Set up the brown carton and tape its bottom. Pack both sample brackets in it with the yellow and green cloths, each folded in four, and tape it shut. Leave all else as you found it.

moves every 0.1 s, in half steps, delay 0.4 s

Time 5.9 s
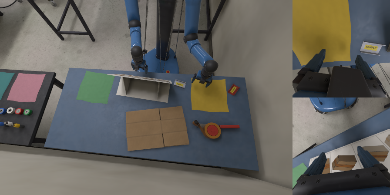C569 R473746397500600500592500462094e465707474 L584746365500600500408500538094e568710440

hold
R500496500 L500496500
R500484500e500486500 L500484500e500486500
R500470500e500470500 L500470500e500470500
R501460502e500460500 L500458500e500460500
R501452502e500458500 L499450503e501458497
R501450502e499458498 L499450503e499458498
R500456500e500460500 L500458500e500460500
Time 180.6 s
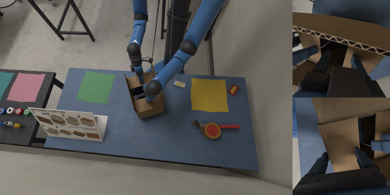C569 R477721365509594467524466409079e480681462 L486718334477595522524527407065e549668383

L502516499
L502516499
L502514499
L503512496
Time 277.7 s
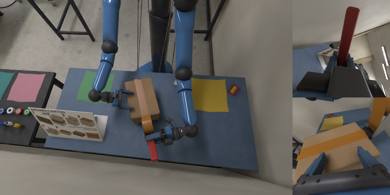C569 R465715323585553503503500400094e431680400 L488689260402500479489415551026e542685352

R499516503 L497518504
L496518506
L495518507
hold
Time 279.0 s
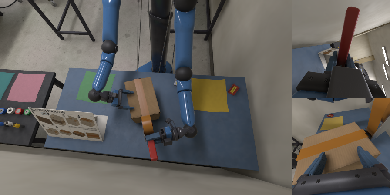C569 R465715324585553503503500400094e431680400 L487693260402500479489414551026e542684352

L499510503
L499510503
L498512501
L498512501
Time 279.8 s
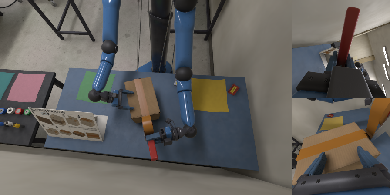C569 R465715323585553503503500400094e431680400 L488696261402500479489415551026e542684352

L498512501
L498510501
L498510501
L498510501
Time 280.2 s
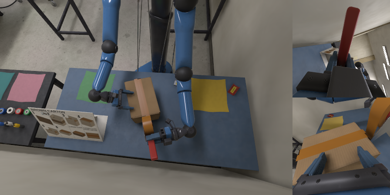C569 R465715323585553503503500400094e431680400 L488698261402501479489415551026e542684351

L498510501
L498508501
L498506501
hold
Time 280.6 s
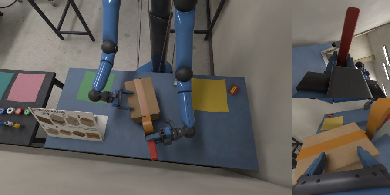C569 R465715323585553503503500400094e431680400 L488700261402500479489415551026e542683351

hold
hold
L497500504503500501500
L496498506498500501500
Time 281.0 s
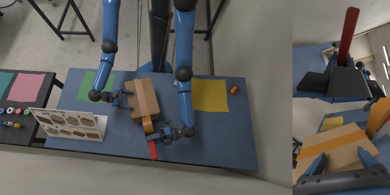C569 R465715323585553503503500400094e431680400 L488702261402500479489415551026e542682350

L495494512495500498500
L494490514492500497500
L495488516490500498500
L495486516490500498500
L495486516490500498500
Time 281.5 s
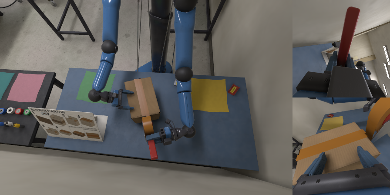C569 R465715323585553503503500400094e431680400 L487702261402500479489416553026e542683351

L495484516490500498500
L495484516490500498500
L493486517490500498500
L494488519490500498500
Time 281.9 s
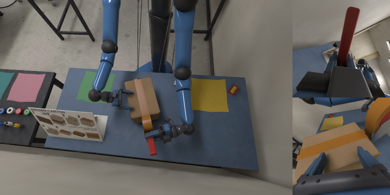C569 R465715324585553503503500400094e431680400 L487699264402501479486422561026e541688356

L496488518491500500500
L495488516491500500500
L493488517490500498500
L494490514493500499500
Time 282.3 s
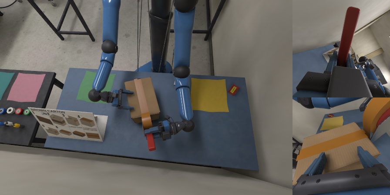C569 R465715324585553503503500400094e431680400 L486696268402501479485429569026e541692360

L496492509496500500500
hold
hold
hold
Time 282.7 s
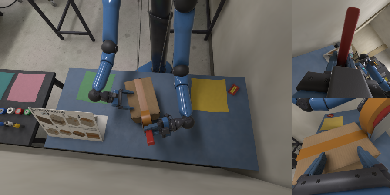C569 R465715324585553503503500400094e431680400 L485693272402501479484437576026e541696364

L499500498
L500500496505498502500
L500502491507498501500
R502514504 L501502488505500502500
L504500485505500502500
L504502482505500502500
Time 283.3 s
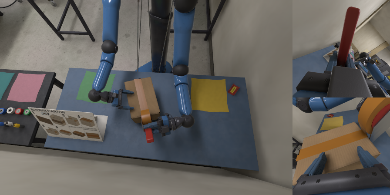C569 R465715323585553503503500400094e431680400 L485692274402500480484440578026e540696365

L504502480505500502500
R501512502 L504502482507500501500
R499510503 L506498481507498501500
R498508501 L509498482505498502500
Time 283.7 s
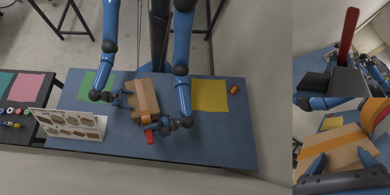C569 R465715324585553503503500400094e431680400 L485693272402500479484437576026e541695364

R498502501 L515496481505498502500
R496496502 L521490480507496501500
R496488500 L526486480508494503500
R494480501 L530484483506494504500
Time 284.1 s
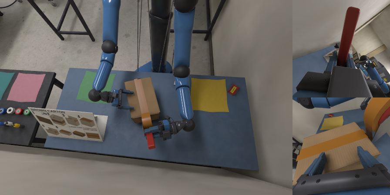C569 R465715324585553503503500400094e431681401 L486693268402500479484435574026e541692360

R492478502 L531484487505494502500
R487480502 L536484491505494502500
R483478502 L541484497505492502500
R479478504 L545484504505492502500
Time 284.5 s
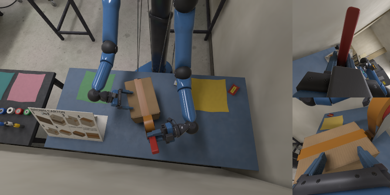C569 R464714323584554503503501400094e430680400 L490692263403500476482431571026e543689357

R476478505 L548484512504492503500
R474478506 L551482517503490501500
R471478505 L553484521503490501500
R471478505 L553482521502492504500
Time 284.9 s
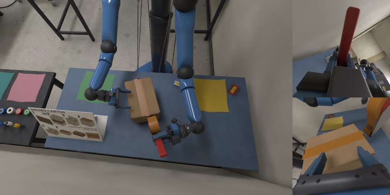C569 R461709323584554503503501400094e429680400 L498688260404500471480429567026e546689357

R471478505 L555484520504492503500
R471480505 L554484518503492501500
R476482505 L546486515501492502500
R479484506 L538486514501492502500
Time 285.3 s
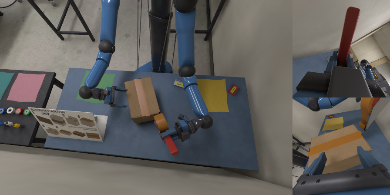C569 R456705324584554503503501400094e426679400 L508686262406501465475428565026e550693362

R485488505 L528490511503494501500
R490492503 L517494507
L508496503
L501496502501500502500
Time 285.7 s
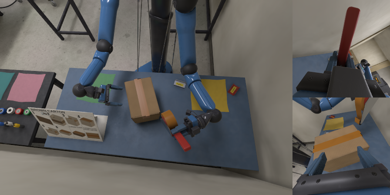C569 R449700325584554503503501400094e423678400 L522682266409500459472427562026e554696367

hold
hold
hold
hold
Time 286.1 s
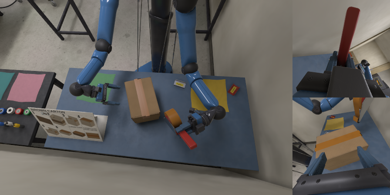C569 R447698326584554503503501400094e422677400 L526681268410500456470426561026e555697368

R500498504
L501496502
hold
hold
hold
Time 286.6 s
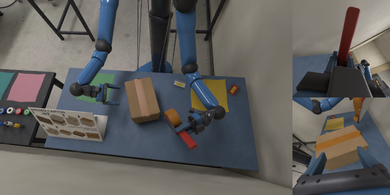C569 R447699326584554503503501400094e422677400 L526681268410500456470426561026e555697368

R497500504496498500500 L504498503504498500500
R494500505490498498500 L509500504507496501500
R488504508485496496500 L516504505509492500500
R485506510479494497496 L521506507513488498500
R481506512473494496500 L529510508519486497500
R479506513469492496500 L532510506521486498500
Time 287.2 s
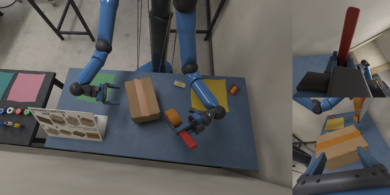C569 R447699326584554503503500400094e422678401 L526681268410501456470426560026e555697369

R479508513467492496500 L533510508521484498500
R479510513468492494496 L535512507521484498500
R478508513468490494500 L535512507520484499500
R478508513467492496500 L535512507521484498500
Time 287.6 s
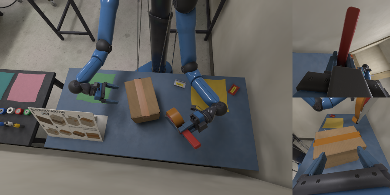C569 R444700328585553498507486401094e421682404 L530683268414506450465422552026e556699372

R479506513467492496500 L538514508523482497500
R479508515468492498500 L541516511523482497500
R481506516466494499500 L546520511525480496500
R482506518466496499500 L549520509527480496500
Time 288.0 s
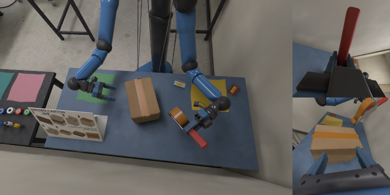C569 R439702331587548490513459410085e419686410 L539686270422518441457416532026e557701375

R481506516467496501500 L550520511526480498500
R481504516467494501500 L550522511526478498500
R482504518467494501500 L550522511528478497500
R482506518467496501500 L550520511528478497500
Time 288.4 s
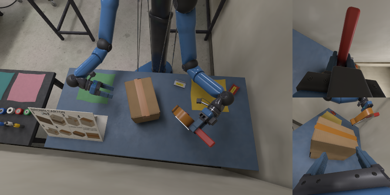C569 R435704334588544484516440422085e417691415 L547690271430529435451414514026e558702378

R482506518467496501500 L551522512528478497500
R482504518468496503500 L549522513527480496500
R482504518468496503500 L549522513527480496500
R485504519467498505500 L549524513528480497500
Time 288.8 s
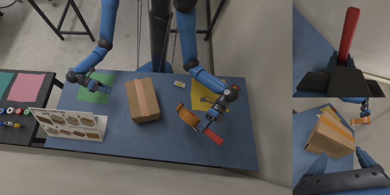C569 R431705337589540476520421441085e417695421 L558696273443545432448416488026e560701378

R485504519467498505500 L547526514526480498500
R485502519467498505500 L547526514526478498500
R486502521468498507500 L547524514526478498500
R486504521468500507500 L548522516525480496500
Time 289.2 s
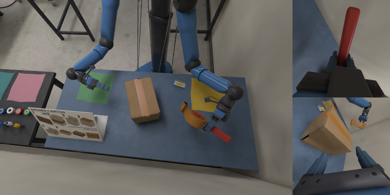C569 R427706341588535469523410464085e417698427 L570701275456561434448423463026e562700376

R486502521467500505500 L548524516525480496500
R486502521467498505500 L546524515526480498500
R487500520466498508500 L543522514526480498500
R487500520467500510500 L541522515523482497500
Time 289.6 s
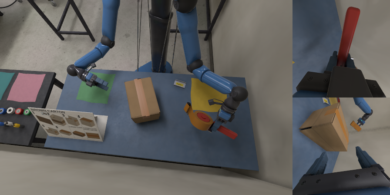C569 R423707346587531461530405491085e418702433 L582708277470577443455436438026e565698374

R487502522469502509500 L538522514521482498500
R488500521469502509500 L536522513521482498500
R488500521468502512500 L533520512521484498500
R490500521468502512500 L530520512520484499500
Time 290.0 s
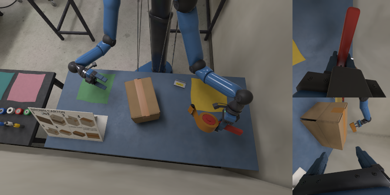C569 R420708350586525455535408516085e419705439 L593715280481588456464452420026e567694370

R490500521468504512500 L530518512519484497500
R488500521469504513500 L530518512519484497500
R489498523470502513500 L529518512520484499500
R491498522470502511500 L528518511518486500500
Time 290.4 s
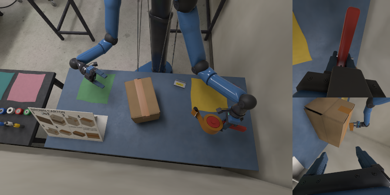C569 R418708355583520448544418537085e422707445 L601720282490595469474468409026e570691366

R493498521469504513500 L522518509513488500500
R491498522470506515500 L519516506511490499500
R491496522470506515500 L514516506509494500500
R493496521471506514500 L507514505506496499500
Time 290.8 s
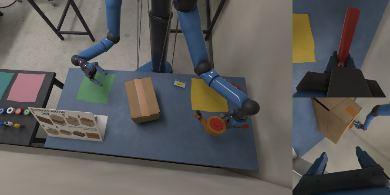C569 R416708359580516442553434554085e425710450 L609726285496599483486483403026e572686362

R493496521472506516500 L507514505504494500500
R494496523470506517500 L506514504505494502500
R493496521470506517500 L507514505505496502500
R495496521472506516500 L507514505504496500500
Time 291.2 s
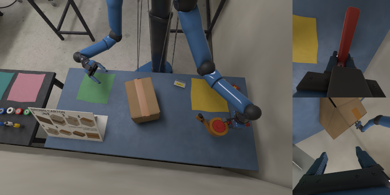C569 R414708364576510435562456565085e428711455 L613731286498600493493493401026e574682359

R495496521475506513500 L506512504503496501500
R496496518479506511500 L505508502503498501500
R496496513484504508500 L504506503503498501500
R497498508489502505500 L501502502
